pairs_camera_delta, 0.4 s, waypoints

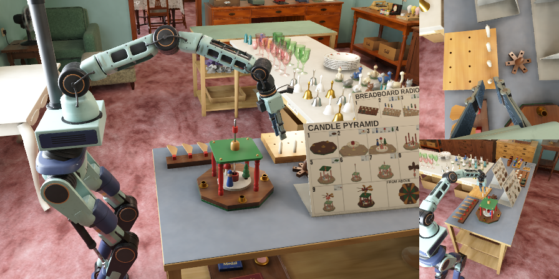R 276 -27 1525, 33 79 52, 34 42 -84, 28. Base. Camera 794, -2 -89 -45

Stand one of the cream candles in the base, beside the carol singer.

position x=+3 y=+42 z=+22 rotation rx=+0.1 ry=+0.1 rz=-0.3 | base forward=+0 left=+0 turn_left=+0.0
